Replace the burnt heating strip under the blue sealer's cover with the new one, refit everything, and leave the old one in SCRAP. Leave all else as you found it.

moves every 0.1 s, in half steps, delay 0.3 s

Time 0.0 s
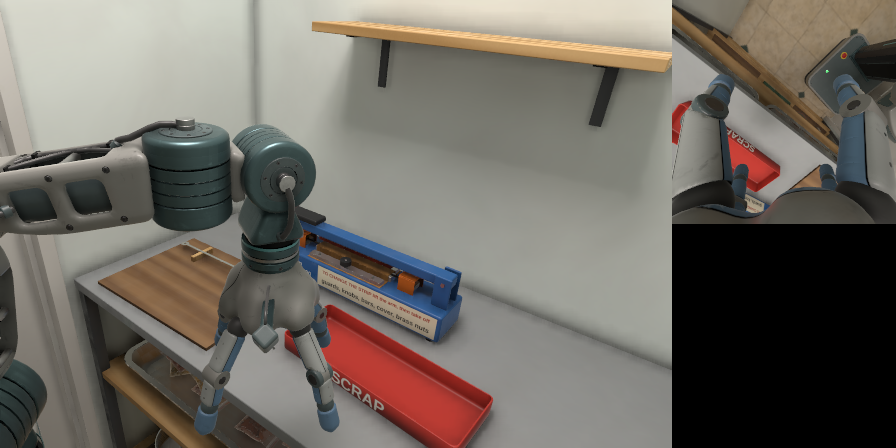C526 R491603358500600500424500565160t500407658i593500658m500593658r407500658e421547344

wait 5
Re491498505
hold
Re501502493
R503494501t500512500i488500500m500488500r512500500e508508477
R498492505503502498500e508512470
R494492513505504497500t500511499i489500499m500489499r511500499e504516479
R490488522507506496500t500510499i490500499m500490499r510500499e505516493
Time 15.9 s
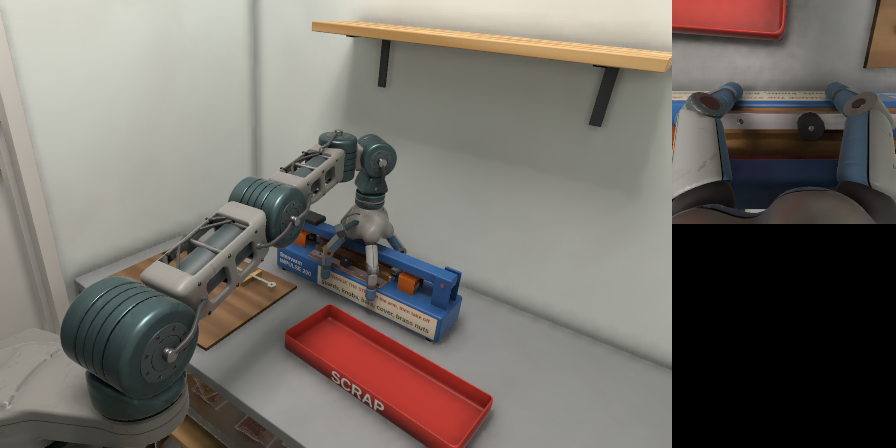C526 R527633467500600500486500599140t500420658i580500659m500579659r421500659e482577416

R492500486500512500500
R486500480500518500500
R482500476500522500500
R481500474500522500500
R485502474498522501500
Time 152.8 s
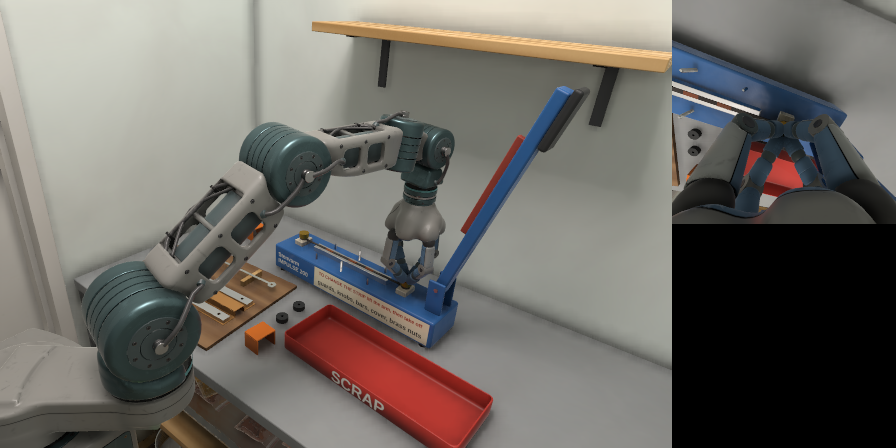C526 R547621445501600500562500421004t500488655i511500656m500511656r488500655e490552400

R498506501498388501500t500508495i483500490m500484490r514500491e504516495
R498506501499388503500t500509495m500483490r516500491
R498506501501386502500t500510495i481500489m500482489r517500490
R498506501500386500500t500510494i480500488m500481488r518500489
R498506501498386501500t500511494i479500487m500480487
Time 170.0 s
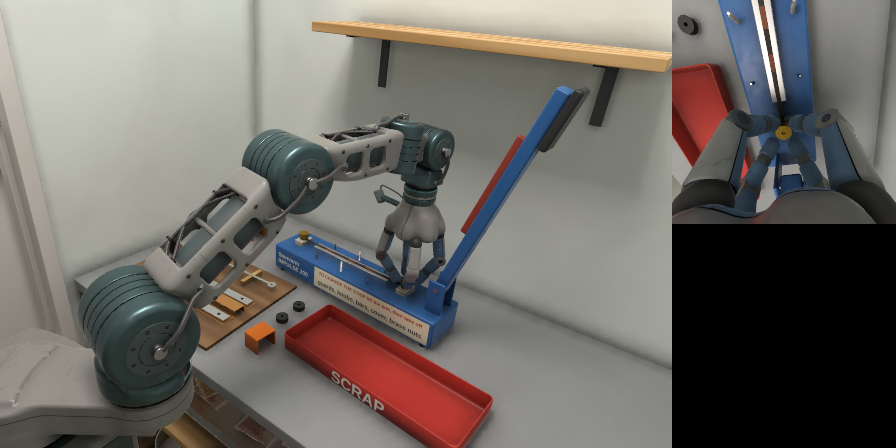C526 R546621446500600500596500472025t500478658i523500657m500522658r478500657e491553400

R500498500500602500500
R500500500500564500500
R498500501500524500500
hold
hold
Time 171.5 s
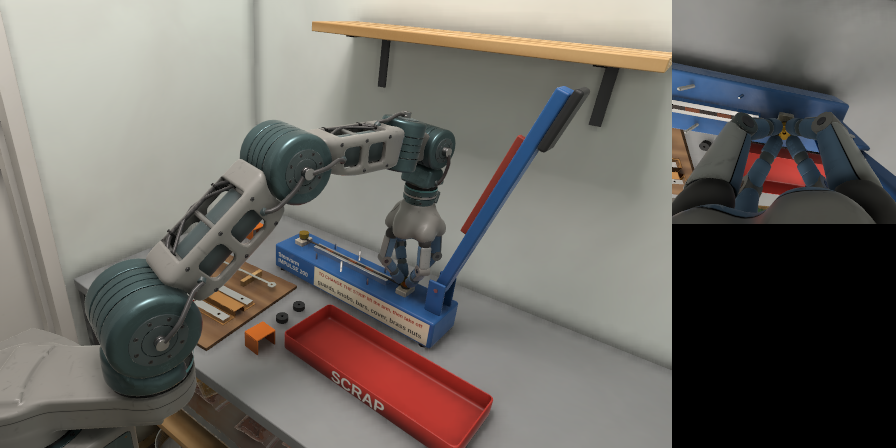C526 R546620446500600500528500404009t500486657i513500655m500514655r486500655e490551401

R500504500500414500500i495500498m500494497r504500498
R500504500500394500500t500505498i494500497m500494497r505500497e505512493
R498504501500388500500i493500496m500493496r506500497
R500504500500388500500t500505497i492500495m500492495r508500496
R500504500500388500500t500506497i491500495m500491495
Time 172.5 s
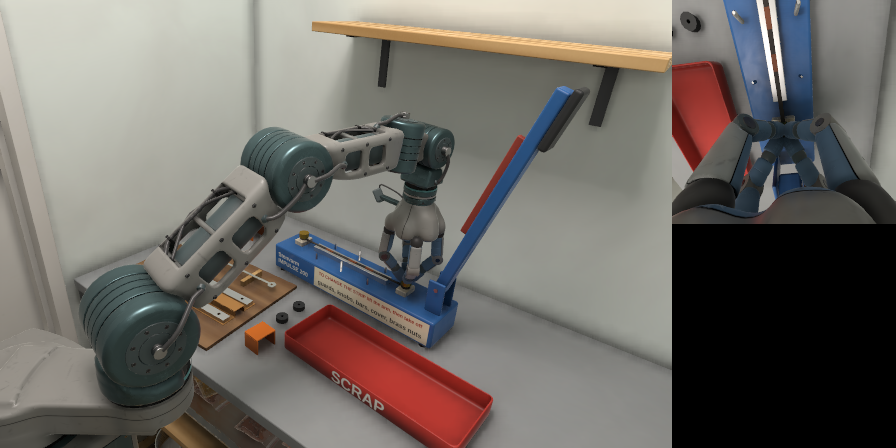C526 R546620446500600501599500516003t500489655i511500654m500512654r489500654e491554399

R498504501500388500500t500510494i484500490m500484490r515500491
R501504502500388500500t500511494i483500490m500483490r516500490
R501504502500388500500i482500489m500482489r517500489
R500504500500388500500t500512493i481500488m500481488r518500489
R498504501500396500500t500513492i480500487m500480487r519500488
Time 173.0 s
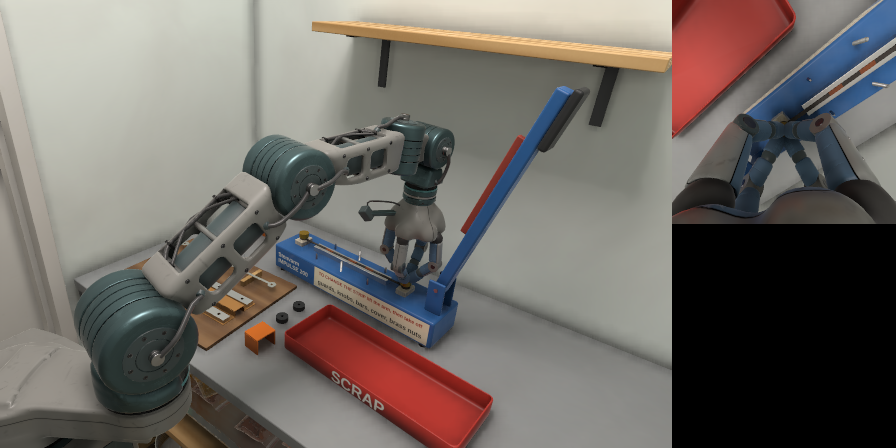C526 R546620446500600501538500592003t500489655i511500654m500511654r489500654e492556398

R498504501500434500500i479500486m500479486r520500487
Rt500514491i478500485m500478485r521500486
hold
hold
Rt500512493i481500488m500481488r519500488
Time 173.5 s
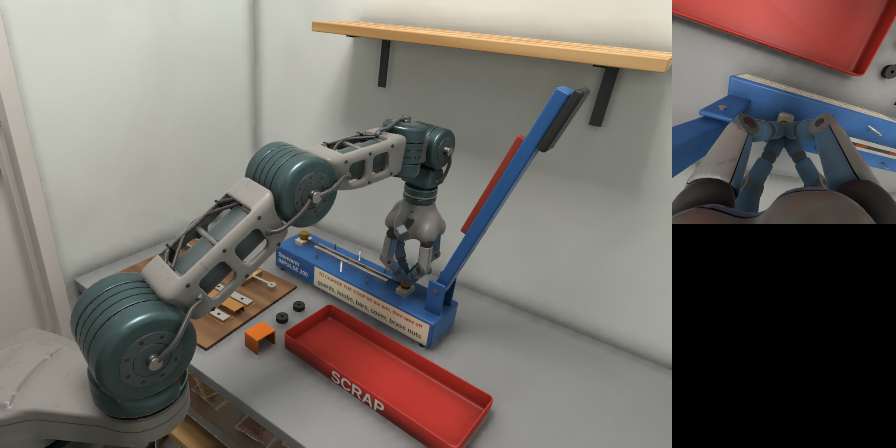C526 R546620446500600501460499592003t500489655i511500654m500511654r489500654e492558397

Rt500502497i493500495m500493495r507500495
Rt500491502i508500502m500508502r492500502
Rt500487503i513500503m500513503r487500503
Rt500487504i513500504r487500504
Ri509500502m500508502
Rt500498500i504500501r497500501
Ri501500500
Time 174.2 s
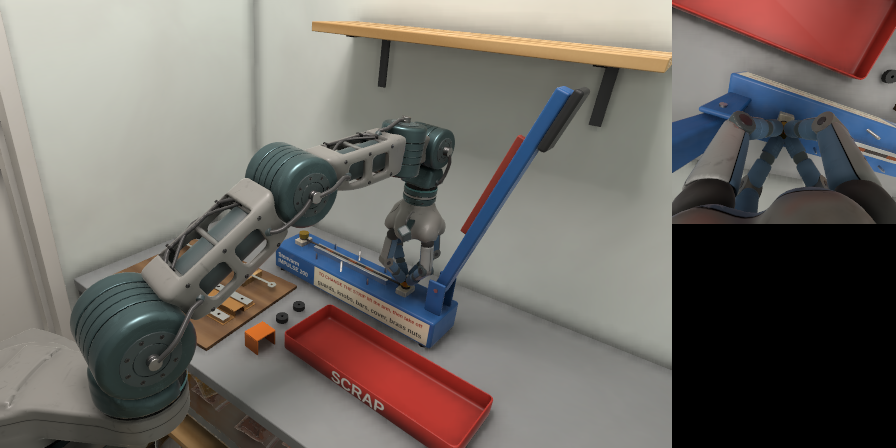C526 R546621446500600500460499592021t500479657i519500656m500519656r481500656e492558398

R500500500500502500500
R500500500500508500500
R500500500500516500500
R500502500500524500500e501504502
R500502500500530500500
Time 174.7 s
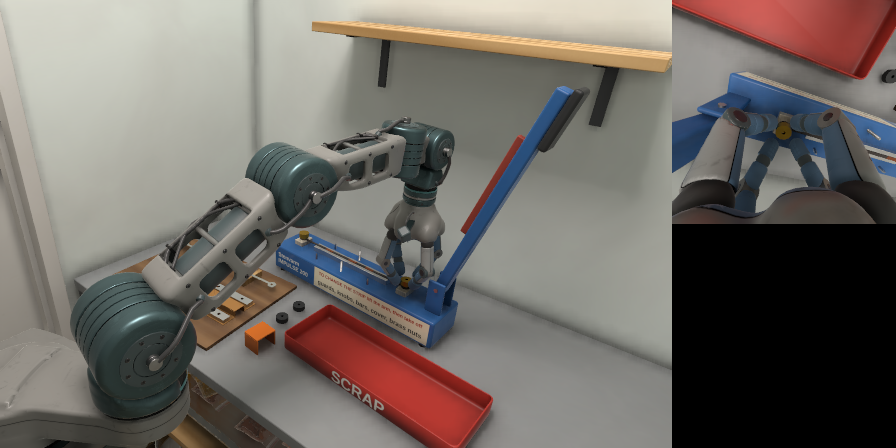C526 R546621446500600500461499592030t500475657i525500657m500524657r476500657e492558398

R500502500500532500500
R500502500500528500500
R500508500500518500500
R500508500500510500500
R500504500
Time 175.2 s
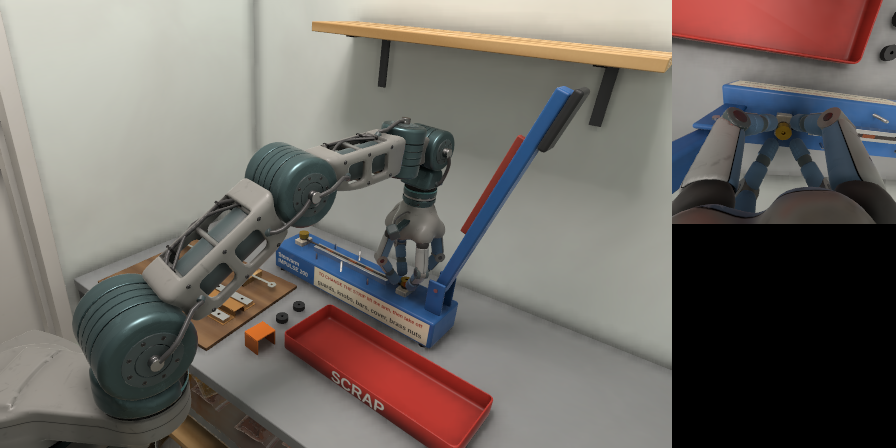C526 R546621446500600501485499599030t500475657i525500657m500524657r476500657e492558398

hold
hold
Rt500512500i488500500m500488500r512500500
hold
Rt500504499i496500499m500496499r503500499
Rt500501497i497500496m500496496r504500496
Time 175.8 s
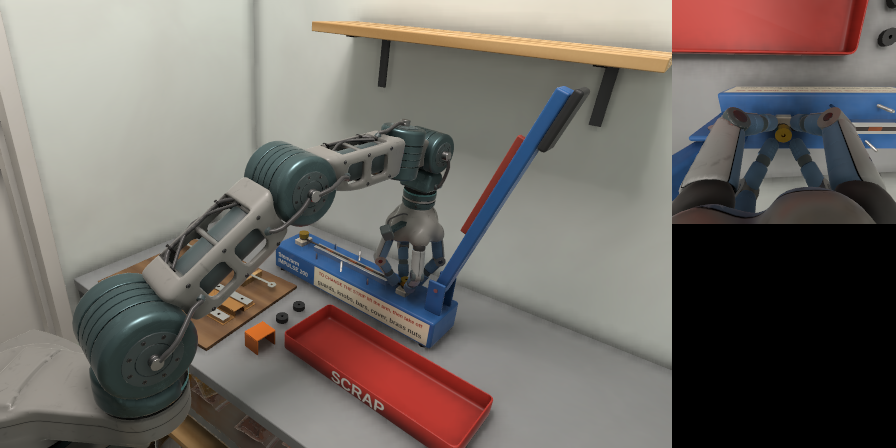C526 R546623446500600501491499600029t500476657i524500657m500524657r476500657e492558398

Rt500504495i492500493m500491493r509500493
Rt500506496r510500494
R500500500i492500496m500492496
Rt500505498r509500496
R500494500
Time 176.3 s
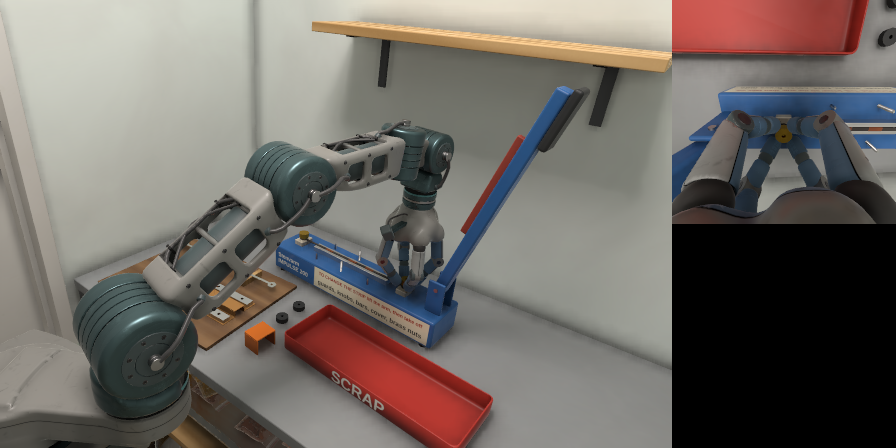C526 R546623446500600501491499600018t500481656i519500656m500518656r481500656e492558398

R500484500
R500476500
R498474501
R500478500
hold
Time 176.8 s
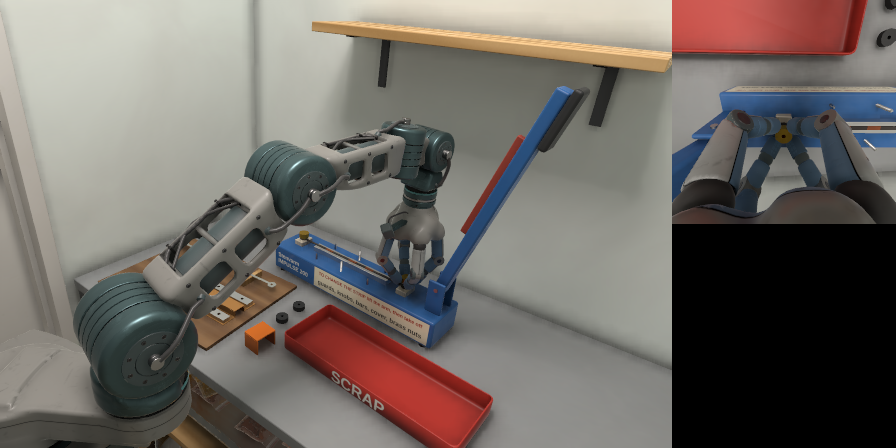C526 R546621446500600501491499600018t500481656i518500656m500518656r481500656e492557398

R500498500
hold
hold
R482502492
R459504484
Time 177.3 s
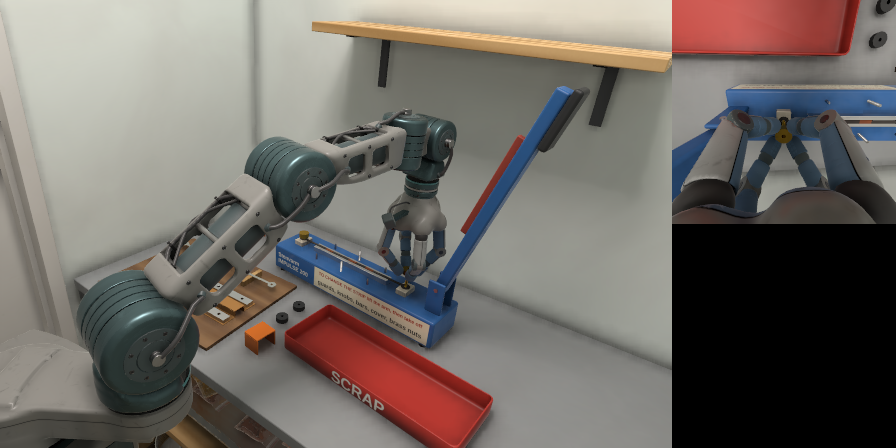C526 R546617446500600501491499600018t500481656i518500656m500518656r481500656e492556398

R434506473
R415514468
R404520465
R400522462498500501500
R404522456i493499497r509499496
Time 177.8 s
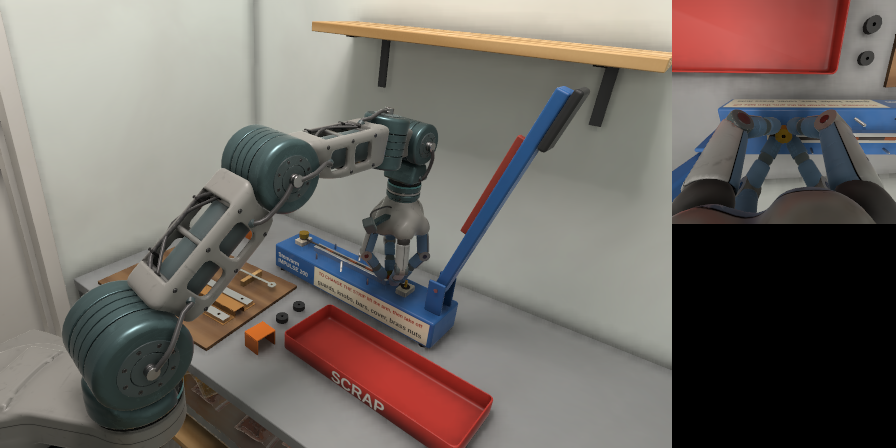C526 R533619441500600501491499600018t500481656i518500656m500518656r481500656e483548389

R410522450
R427524431e453476433
R444524414i493499497r509499496
R459524404i492499497r509499496
R469524400i492499497r509499496
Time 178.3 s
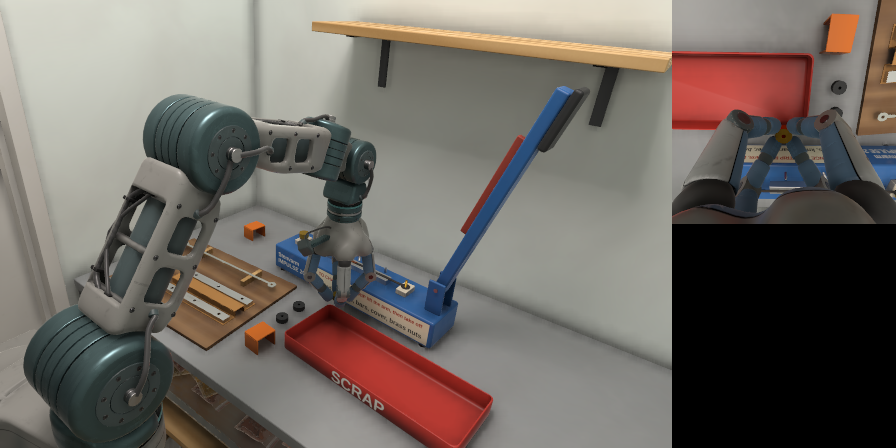C526 R509626428501600500491500600018t500481656i519500656m500518656r482500656e467538373

R473528400i492499497r509499496
R474534402i492499497r509499496
R477542414i492498497r509498496
R480546429i492498497r509498496
R488542454i492498496r509498496
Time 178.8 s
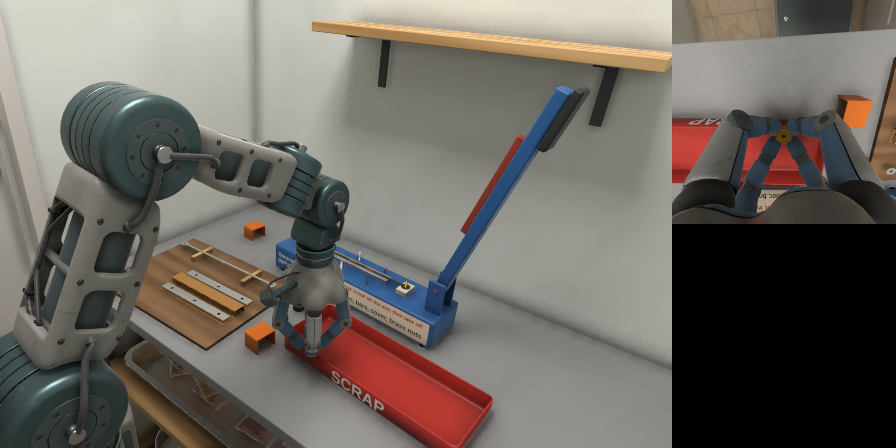C526 R500633401500600500491500600018t500481656i519500656m500518656r482500656e457533355

R495532480i492498496r509498496
R498518497i492498496r509498496
Ri492498496m500493497r509498496
Ri492498496r509498496
Ri492498496r509498496
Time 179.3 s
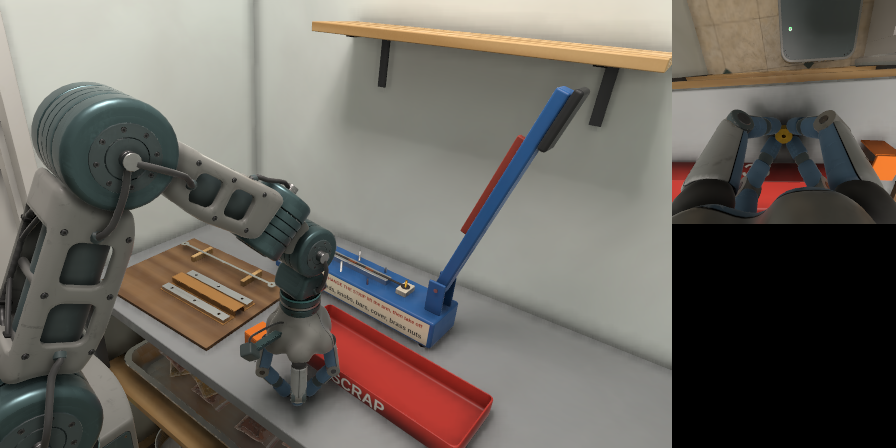C526 R497643391500600500491500600018t500481656i518500656m500518656r482500656e456533352

Ri492498496r509498496
Ri492498497r509498496
Rt500503499i496499498m500496498r505499498
Rt500499500i500500499m500499500r500500499
Rt500498500i502500500m500502500r498500500
Rt500497500i503500500m500503500r497500500
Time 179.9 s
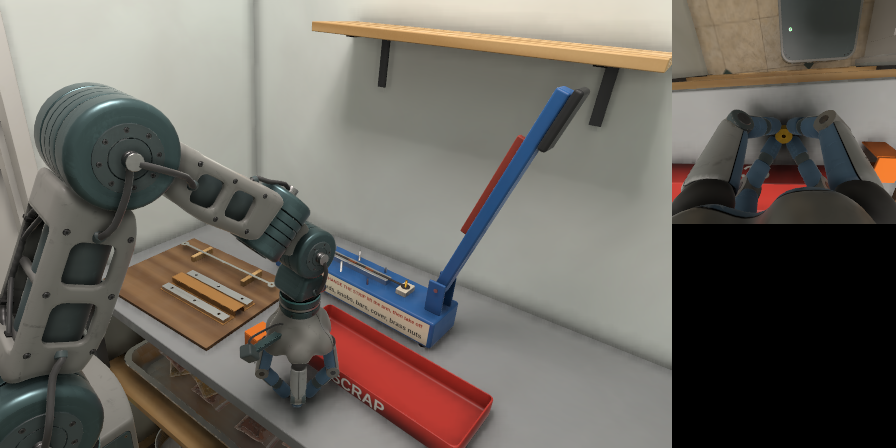C526 R497643391500600500491500600018t500481656i519500657m500518656r482500656e456533352

hold
Ri502500500m500503500r498500500
Rt500498501i502500501m500503501r497500501
Ri502500501
R500490500t500498501i502500501m500502501
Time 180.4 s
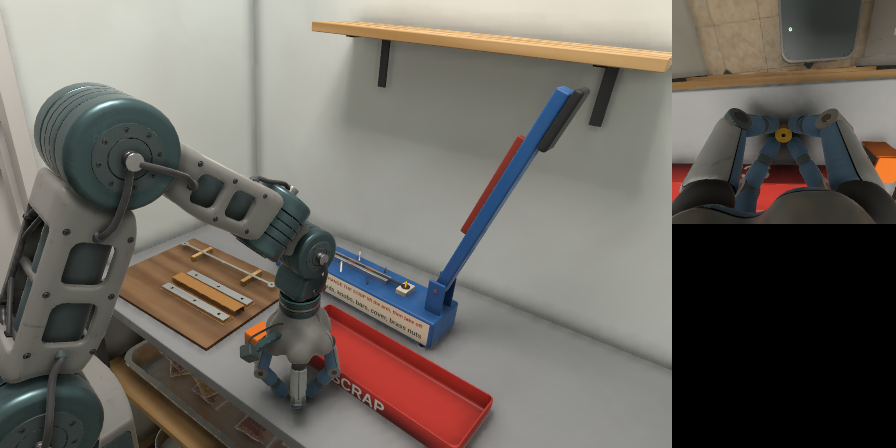C526 R497643391500600500491500600025t500478656i522500657m500522657r478500656e456533352

R500470500
R500456516500512500500r499500500
R498450540500534500500i501500500m500501500e490500503
R497458568500556500500
R498470589500572500500
R497480600500580500500
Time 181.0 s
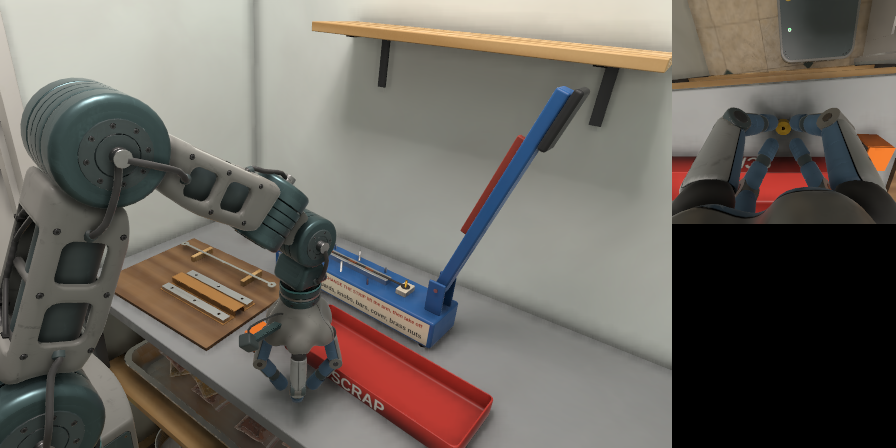C526 R497636393500600500498500600030t500476658i524500658m500524658r476500657e454532351

R495484604500584500500
R494482602500584500500
R496482603500584500500
R496482603502584499500
R495482604502584499500e519524570
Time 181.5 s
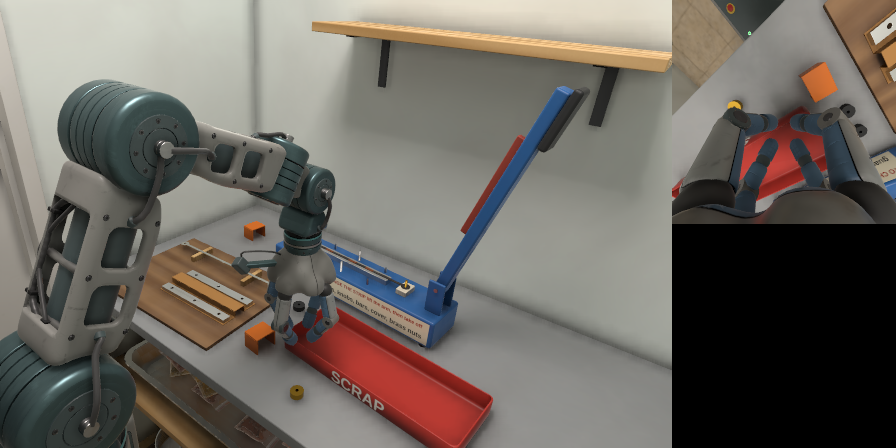C526 R496629418500600500563500578030t500475658i525500658m500525658r475500657e459535366

R494482602502584499500e517530571
R496484601502584499500
R496484601502584499500
R496482603500584500500
R496482603500586500500
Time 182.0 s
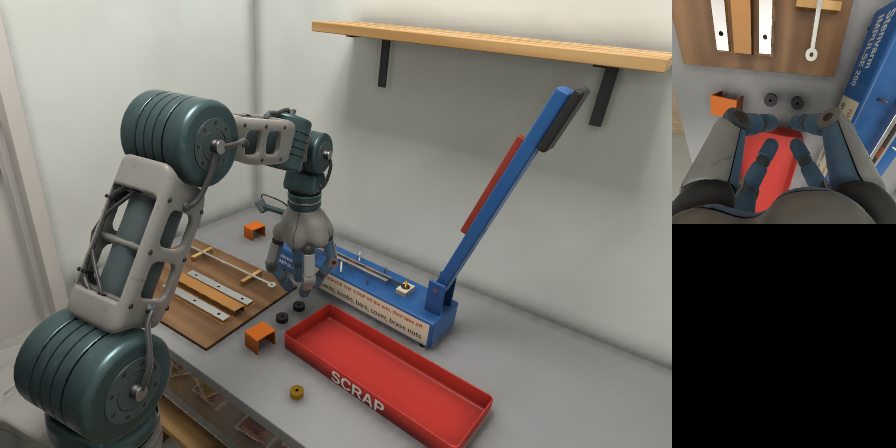C526 R495624446500600500599500511030t500475658i525500658m500525658r475500657e465541385

R494482602502586499500
R493484601502582499500
R495486600502580499500
R497490584501570497500e497534580
R496492562499552498500
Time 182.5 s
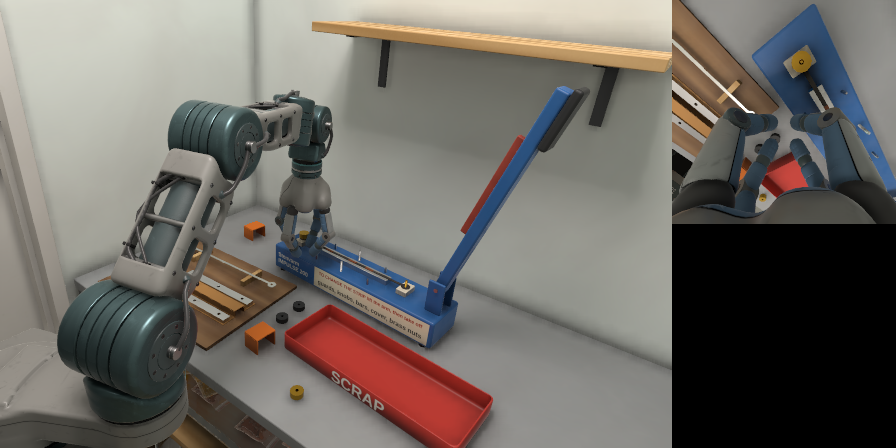C526 R493619473499600500578500437030t500475658i525500658m500525658r475500657e468548409

R497494536502532499500
R500498516502514499500
hold
hold
R500500500500516500500t500501500i499500500m500499500
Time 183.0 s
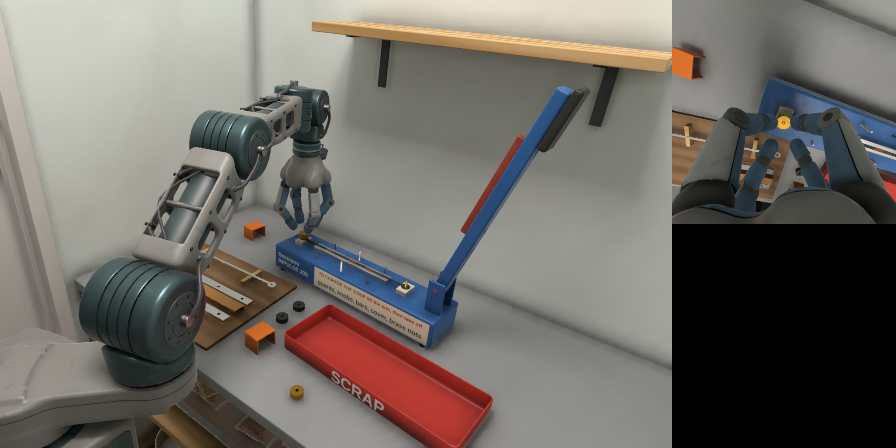C526 R493616491500600500539500408030t500475658i525500658m500525658r475500657e468554423

R500500500500534500500t500507497i489500496m500489496r510500496
R500500500500552500500t500502500i497500500m500497500r503500500
R502500499500562500500t500508496i487500494m500487494r513500494
R502508499500548500500t500498501i502500501m500502501r497500501
R500516500500526500500i504500502m500504502r496500502
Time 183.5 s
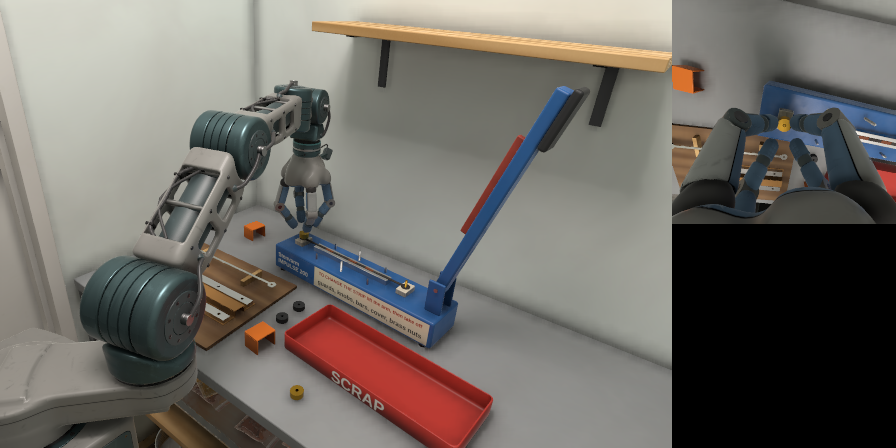C526 R493616491500600500522500403021t500479656i520500656m500520656r480500656e467553423

R497522499500510500500
R498522501
R500516500
R502506499
hold
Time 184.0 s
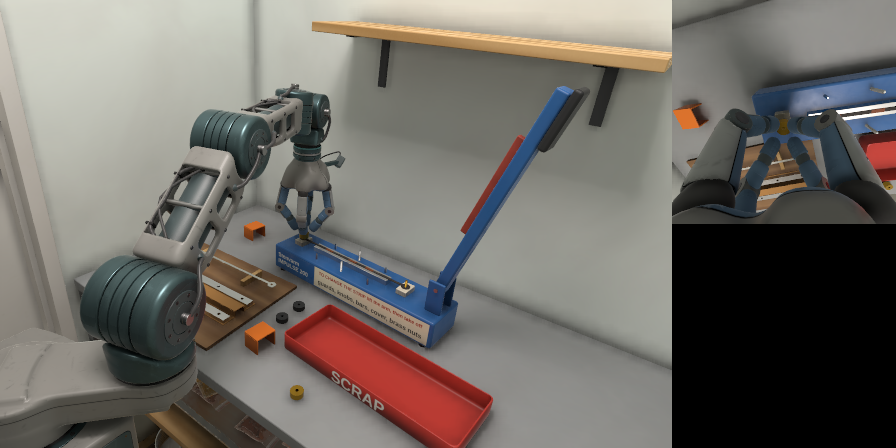C526 R493620491500600500492500400024t500478657i521500657m500521657r479500657e468554423

hold
Rt500505500i495500500m500495500r505500500
Rt500510500r510500500
Rt500505500i495500500m500495500r504500500
Rt500499500i499500500m500495500r499500500
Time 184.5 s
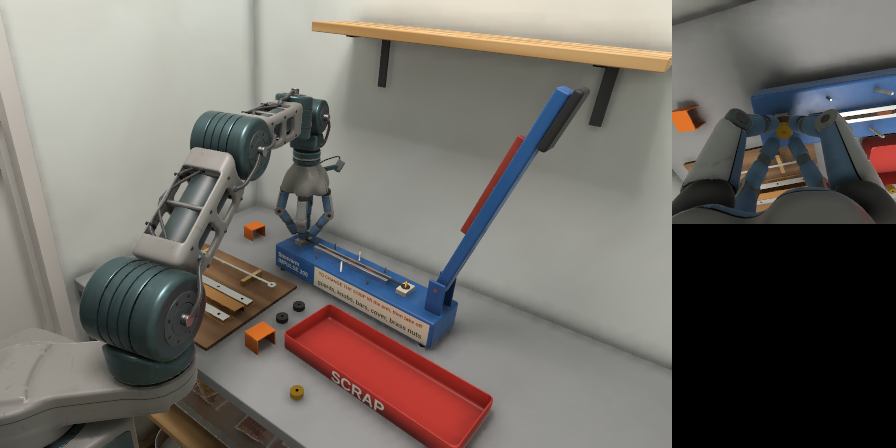C526 R493621491500600500492500400023t500479657i521500657m500521657r479500657e468554423

Rt500506497i491500496m500492496r508500496
Ri492500496r509500496
hold
Ri495500498m500496498r505500498
R499504498500498500500t500503499i495500498m500496498r505500498
